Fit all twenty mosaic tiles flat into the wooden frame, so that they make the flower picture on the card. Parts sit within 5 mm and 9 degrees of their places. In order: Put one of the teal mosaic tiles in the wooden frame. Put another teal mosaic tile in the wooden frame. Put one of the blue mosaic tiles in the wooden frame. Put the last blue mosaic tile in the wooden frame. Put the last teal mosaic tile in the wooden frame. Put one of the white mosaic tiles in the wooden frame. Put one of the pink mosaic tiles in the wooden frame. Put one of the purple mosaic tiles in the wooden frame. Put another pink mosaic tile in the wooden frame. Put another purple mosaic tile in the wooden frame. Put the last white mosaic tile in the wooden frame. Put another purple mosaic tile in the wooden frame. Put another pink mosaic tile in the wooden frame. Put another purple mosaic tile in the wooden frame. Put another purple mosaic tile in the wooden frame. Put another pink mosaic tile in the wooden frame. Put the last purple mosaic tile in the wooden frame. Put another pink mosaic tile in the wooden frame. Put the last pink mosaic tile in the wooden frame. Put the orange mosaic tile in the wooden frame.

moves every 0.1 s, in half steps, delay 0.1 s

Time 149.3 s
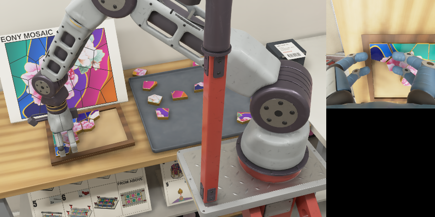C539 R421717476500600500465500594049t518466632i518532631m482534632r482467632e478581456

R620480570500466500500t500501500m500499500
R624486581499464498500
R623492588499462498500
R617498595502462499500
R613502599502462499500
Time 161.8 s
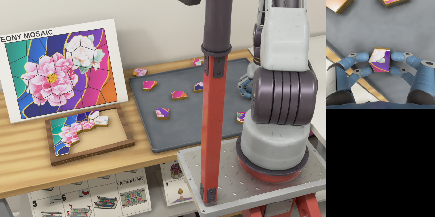C539 R581723536500600500405500531042t518470630i518528630m482527630r482472630e576570507

Ri500502501
Rr500499500
hold
Rt500503500i500498500m500498500r500502500
Rt500506500i500495500m500495500r500505500
hold
Ri500495500m500495500r500505500
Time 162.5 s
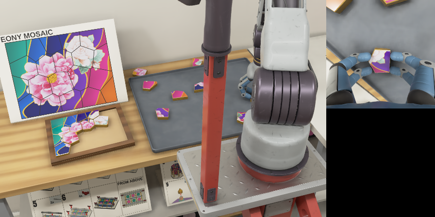C539 R581723536500600500405500531037t518474631i518527631m482527630r482473630e576570507

Rt500498500i500501500m500501500r500505500
Ri500501500m500501500r500505500
Rt500500499i500496499m500497499r500503499
Rt500504498i500492497m500492497r500506497
Rt500506497i500489496m500489496r500508496
Rt500505498m500491497r500509496
Rt500504499i500493498m500493498r500508497
Rt500504498i500492497m500492497r500509496
Rt500505498i500491497m500491497
hold
R500498500
R500492500
R500484500t500504499i500493498m500493498r500508497
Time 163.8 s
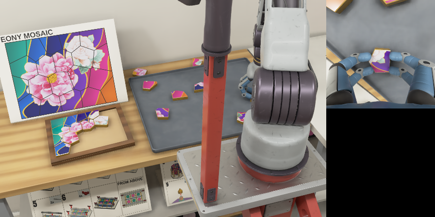C539 R581723536500600500405500531036t518474630i518525630m482526630r482475631e576570507

R497476499t500503498i500494498m500494498r500507497
R488472498498502501500
R475472498498504501500
R456476495500508500500t500503499
R438478492500512500500
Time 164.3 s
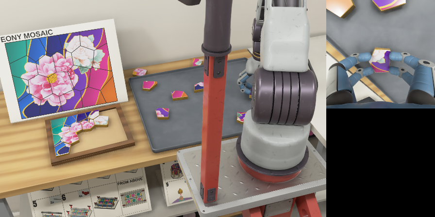C539 R578718536500600500405500532036t518474630i518525630m482526630r482475631e574565503

R424486489500516500500
R415494491500518500500
R413498490500518500500
R413500490501518502500
R412500488501518502500
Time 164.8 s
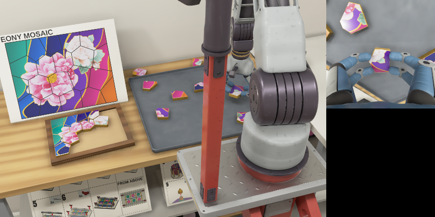C539 R559714533500600500411500545036t518474630i518525630m482526630r482475631e560562501

R412500488498518501500
R412500488498518501500
R413500490501518502500i500493498m500493498
R413500490501518502500i500494498m500494498
R413500490500518500500m500493498
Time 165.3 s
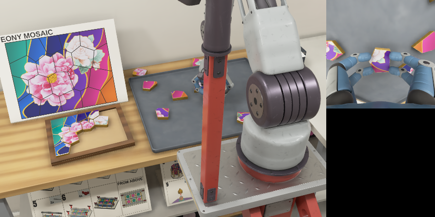C539 R537714530500600500419500559036t518474630i518525630m482526630r482475631e545562499

R412500488500518500500t500504498i500493497r500508496
R412500488501518502500t500503499i500494498r500507497
R413498490499518503500m500494498
R413498490498518501500
R412500488500518500500
